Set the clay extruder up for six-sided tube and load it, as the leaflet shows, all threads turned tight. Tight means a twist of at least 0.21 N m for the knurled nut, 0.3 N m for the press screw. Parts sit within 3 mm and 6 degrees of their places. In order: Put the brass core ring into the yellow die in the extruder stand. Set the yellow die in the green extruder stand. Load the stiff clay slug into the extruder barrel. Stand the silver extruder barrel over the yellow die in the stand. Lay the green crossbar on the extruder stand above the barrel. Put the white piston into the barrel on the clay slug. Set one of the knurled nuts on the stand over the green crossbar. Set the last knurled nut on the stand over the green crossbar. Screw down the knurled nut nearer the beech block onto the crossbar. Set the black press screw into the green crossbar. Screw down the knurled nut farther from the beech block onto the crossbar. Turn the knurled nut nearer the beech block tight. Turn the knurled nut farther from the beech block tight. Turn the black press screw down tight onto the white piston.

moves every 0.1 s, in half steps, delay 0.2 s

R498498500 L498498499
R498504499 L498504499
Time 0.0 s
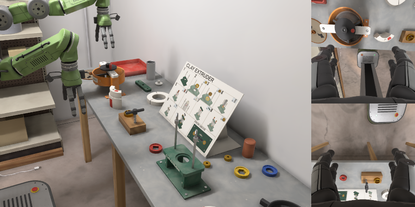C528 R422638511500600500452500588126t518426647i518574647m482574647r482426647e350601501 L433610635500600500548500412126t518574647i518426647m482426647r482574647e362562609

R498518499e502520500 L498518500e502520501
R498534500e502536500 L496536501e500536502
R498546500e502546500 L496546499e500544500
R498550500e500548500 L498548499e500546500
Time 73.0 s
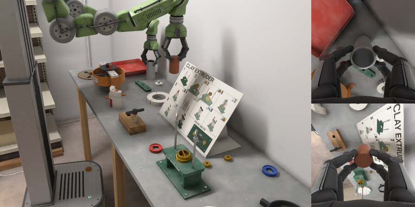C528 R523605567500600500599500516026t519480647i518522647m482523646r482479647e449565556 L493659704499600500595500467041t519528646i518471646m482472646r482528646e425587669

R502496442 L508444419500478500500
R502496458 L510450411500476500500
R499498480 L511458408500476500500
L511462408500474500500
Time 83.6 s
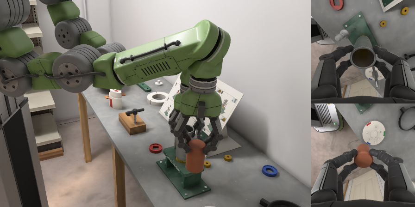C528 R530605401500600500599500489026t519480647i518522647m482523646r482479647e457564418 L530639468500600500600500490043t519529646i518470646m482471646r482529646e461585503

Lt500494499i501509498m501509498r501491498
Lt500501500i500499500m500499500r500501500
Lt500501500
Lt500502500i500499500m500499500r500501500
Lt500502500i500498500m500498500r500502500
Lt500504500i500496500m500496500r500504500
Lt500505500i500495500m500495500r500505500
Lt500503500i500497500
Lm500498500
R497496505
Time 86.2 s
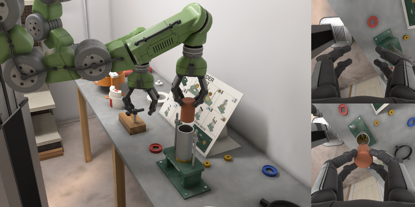C528 R530608465500600499599500489026t519480647i518522647m482523646r482478646e459567444 L488631492500600499600500490055t518535646i518465646m482465646r482536646e424593522

R498530500 L472506518
R499510496
hold
hold
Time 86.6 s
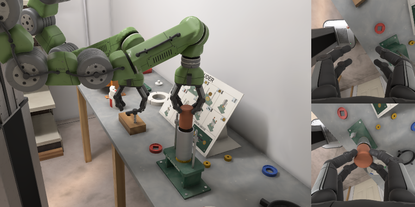C528 R530616470500600500599500489026t519480647i518522647m482523646r482478646e459575446 L480632499500600499600500490055t518535646i518465646m482465646r482536646e413595527

hold
hold
hold
L498500499
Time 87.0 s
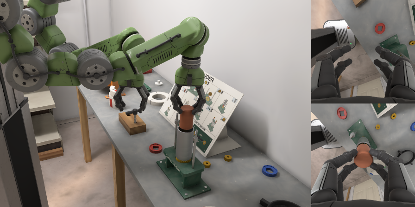C528 R530617469500600500599500489026t519480647i518522647m482523646r482478646e459575446 L481632499499600500600500490055t518535646i518465646m482465646r482536646e413594527

hold
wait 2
R499500496
R499506494
R499520496
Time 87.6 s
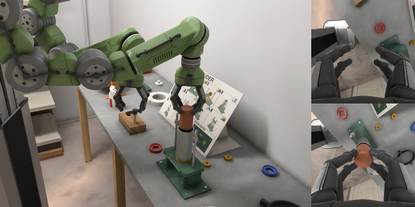C528 R530617469500600500599500489026t519480647i518522647m482523646r482478646e459575446 L481633499499600500600501490055t518535646i518465646m482465646r482536646e413595527

R498536499
R498548499
R498552499
R498544499
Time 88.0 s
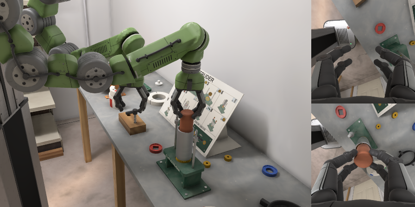C528 R530622469500600500599500489026t519480647i518522647m482523646r482478646e459578446 L481633499499600500600500490055t518535646i518465646m482465646r482536646e413595527

R498530499
R498514500
hold
hold
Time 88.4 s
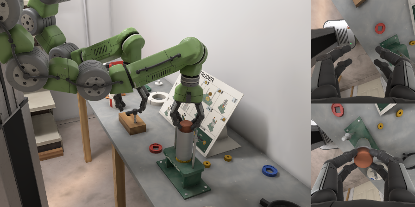C528 R530632468500600500599500489026t519480647i518522647m482523646r482478646e458584445 L481633499499600500600500490055t518535646i518465646m482465646r482536646e413595527

R496496499
hold
R498498499t500507498i501490497m501490497r501510497
Rt500502499i500497499m500496499r500503499
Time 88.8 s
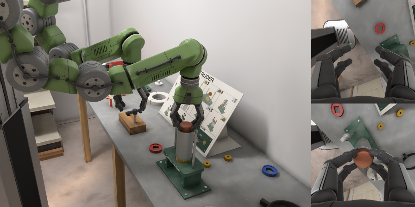C528 R530632469500600500599500489026t519480647i518522647m482523646r482478646e458584445 L481633499499600500600500490055t518535646i518465646m482465646r482536646e413595527

Rt500499500i500501500m500501500r500499500
Rt500499500i500501500m500501500r500499500
Rt500498500i500502500m500502500r500499500
Rt500498500i500502500m500502500r500498500
Rt500494500i500505500m500505500r500495500
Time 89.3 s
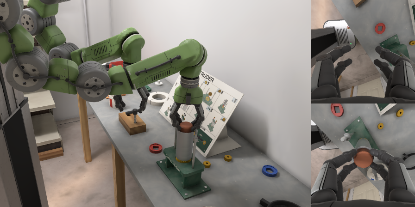C528 R530632468500600500599500489029t519479647i518523647m482525647r482477647e458584445 L481633499499600500600500490055t518535646i518465646m482465646r482536646e413595527

Ri500504500m500503500r500496500
hold
hold
R498496499t500504500i500497500m500497500r500503500
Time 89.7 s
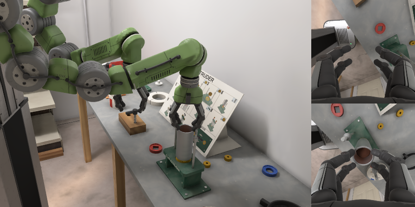C528 R530632468500600500599500489037t519474647i518527647m482528646r482473647e458584445 L481633499500600500600500490055t518535646i518465646m482465646r482536646e413595527

R497478497t500506500i500495500m500495500r500505500
R499458490500504500500i500495500
R509448469500512500500i500496500m500495500r500504500
R513448447500520500500t500504499i500494499m500495499r500505499
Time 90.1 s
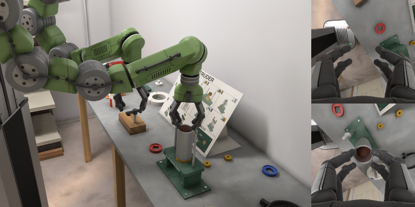C528 R530629468500600500599500489032t519477647i518525647m482525646r482475647e458583445 L481633499499600500600501490055t518535646i518465646m482465646r482536646e413595527

R514464443500522500500t499500500i500498500m500498500r500501500
R512482451500518500500
R507492471500510500500t500498500i500501500
hold
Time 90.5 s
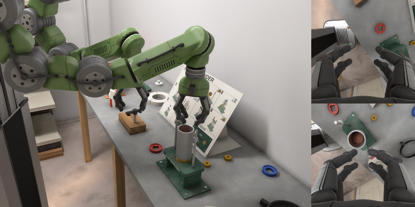C528 R533620458500600500597500475025t518480646i518520646m482521646r482479646e460579442 L481633499499600500600500490055t518535646i518465646m482465646r482536646e413595527

hold
hold
hold
hold
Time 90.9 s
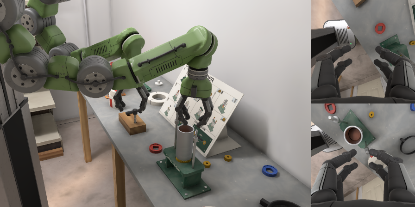C528 R534620455500600500596500472027t519478646i518521646m482522646r482478646e461578440 L481633499499600500600500490055t518535646i518465646m482465646r482536646e413595527

R500500498
hold
hold
hold
hold
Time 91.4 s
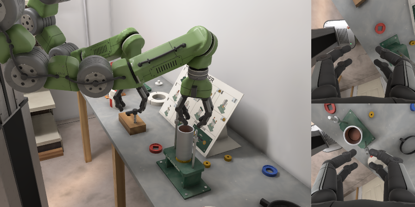C528 R534620455500600500596500472027t519478646i518521646m482522646r482478646e461578440 L481633499499600500600500490055t518535646i518465646m482465646r482536646e413595527

B498506504
B494517510
B489529517
B484540524
B481548529
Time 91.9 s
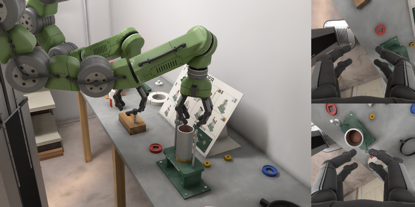C528 R534620459500600501597500474027t519478646i518521646m482522646r482478646e461578444 L480633502499600500600501491055t518535646i518465646m482465646r482536646e412595531

B479552532
B479554534
B479553533
B480550530
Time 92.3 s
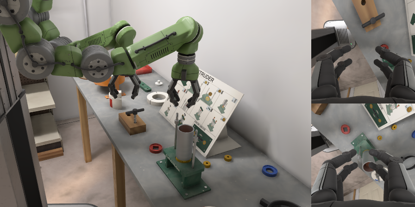C528 R527620493500600500598500482027t519478646i518521646m482522646r482478646e456578471 L469633531499600499600501500055t518535646i518465646m482465646r482536646e399595552

B483543527
B487535522
B491524515
B495512507
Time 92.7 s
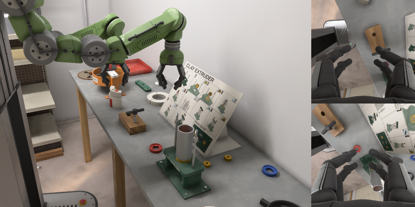C528 R517620528500600500600500491027t519478646i518521646m482522646r482478646e448578499 L456633561500600499600500509055t518535646i518465646m482465646r482536646e384595575

B499506504
B503512508
B505524515
B507536521
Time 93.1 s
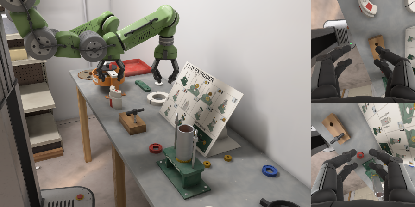C528 R512620539500600500600500494027t519478646i518521646m482522646r482478646e445578507 L451633570500600499599500512055t518535646i518465646m482465646r482536646e380595582

B508546527
B509553531
B509555532
B509553532
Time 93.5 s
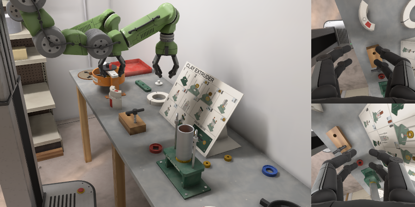C528 R512620561500600501600500501027t519478646i518521646m482522646r482478646e446578527 L449633587499600500598501518055t518535646i518465646m482465646r482536646e376595597

B509548529
B508541525
B506532520
B503521513
